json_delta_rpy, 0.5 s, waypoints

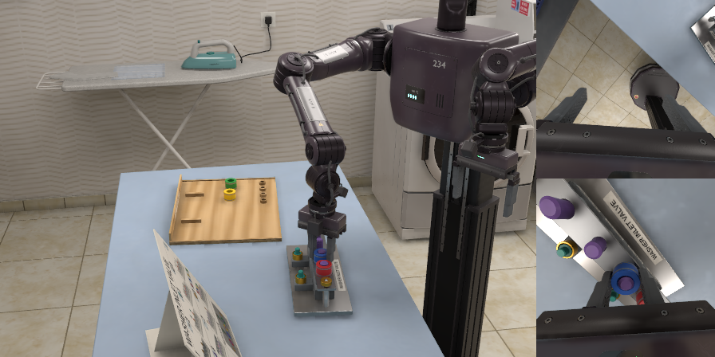R 494 -18 951, 0 0 -100, -26 97 0, 38. L 396 346 1198, 0 0 -100, 0 -100 0, 110. Base. Camera 1603 1032 1861, -60 -68 -42, -74 67 -2

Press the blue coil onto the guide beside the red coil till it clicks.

{"right": {"position": {"x": 1.6, "y": -1.0, "z": -10.3}, "rotation": {"roll": -0.1, "pitch": 0.2, "yaw": 0.0}, "grip": 0.25}, "left": {"position": {"x": 5.0, "y": 0.5, "z": -1.7}, "rotation": {"roll": -0.1, "pitch": 0.3, "yaw": 0.0}}, "base": {"forward": 0.1, "left": 0.2, "turn_left": 0.0}}
